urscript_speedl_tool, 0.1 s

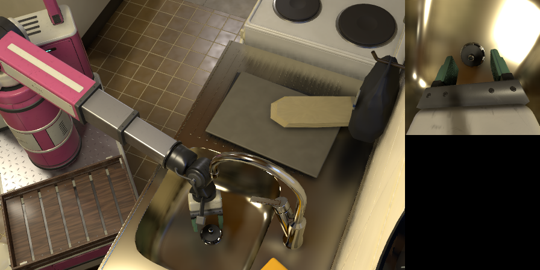R -67 1475 615, 5 88 -47, -99 0 -11, 65. Camera 2163, -5 85 53, 100 6 0

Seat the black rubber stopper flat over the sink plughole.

speedl(in_tool([0.038, 0.076, -0.201, 0.01, 0.50, 0.00]), a=5)
rq_move(62)
